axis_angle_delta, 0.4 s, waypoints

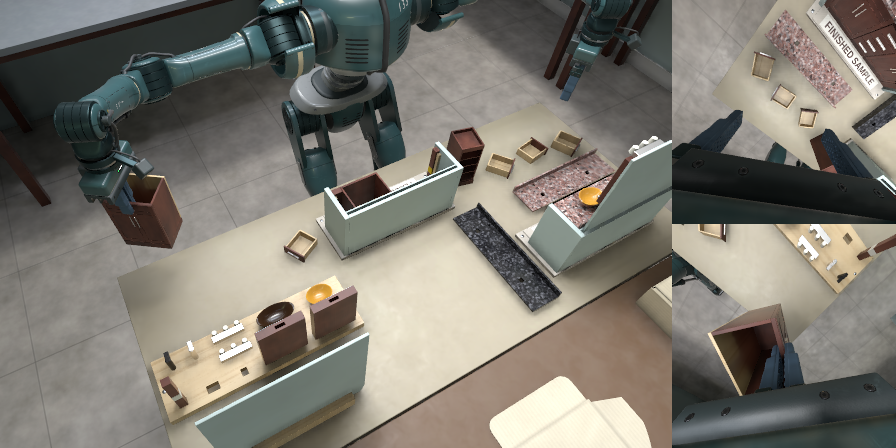R 312 -666 310, 1 0 -100, 82 -57 0, 4. L 395 412 260, 0 -1 -100, 51 -86 1, 110. Base. Camera 1007 -590 1039, -52 28 -81, 47 88 0

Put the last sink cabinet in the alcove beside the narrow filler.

right position: 4.3 4.3 -0.2; rotation: 0.02 0.03 1.00 12.9; gripper: 0.0
left position: 0.0 0.0 0.0
